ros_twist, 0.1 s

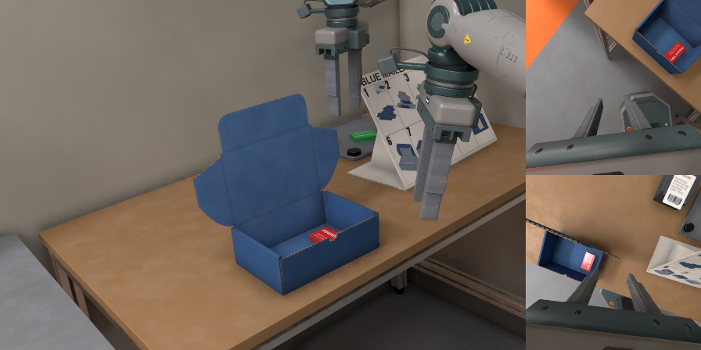R 489 -129 1046, 2 0 -100, -59 -81 -1, 66. L 396 289 1013, 17 0 -98, 0 -100 0, 50. Base. Camera 532 1077 1402, 11 -92 -38, -99 -8 -10

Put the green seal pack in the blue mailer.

right_twist: {linear: {x: -0.058, y: -0.242, z: 0.124}, angular: {x: 0.03, y: 0.03, z: 0.42}}
right_gripper: {position: 0.068}
left_twist: {linear: {x: 0.000, y: 0.000, z: 0.000}, angular: {x: 0.00, y: 0.00, z: 0.00}}
left_gripper: {position: 0.050}
cmd_vel: {linear: {x: 0.000, y: 0.000}, angular: {z: 0.00}}
